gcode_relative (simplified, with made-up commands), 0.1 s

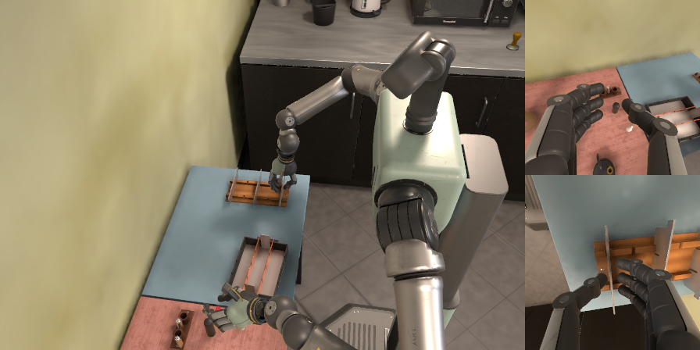R 431 -341 898, 12 0 -99, 99 1 12, 13, tips 0 -17 145, 23 15 147, 0 15 146, -23 15 147. L 503 300 1112, 77 -27 -58, -33 -94 -1, 26, tips 0 23 145, 23 -21 146, 0 -21 146, -23 -21 146. Base. Camera 233 844 2208, 15 -68 -72, -98 -17 -5

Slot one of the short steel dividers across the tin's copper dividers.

T1 G91 G1 X0.9 Y-0.3 Z-5.7 A0.0 B0.0 C0.0 S5.4
T1 M100 (thumb) 0.0 1.4 0.0
T1 M100 (index) 0.0 -1.7 0.0
T1 M100 (middle) 0.0 -1.2 0.0
T1 M100 (ring) 0.0 -1.6 0.0
T2 G91 G1 X0.0 Y0.0 Z0.0 A0.0 B0.0 C0.0 S26.8
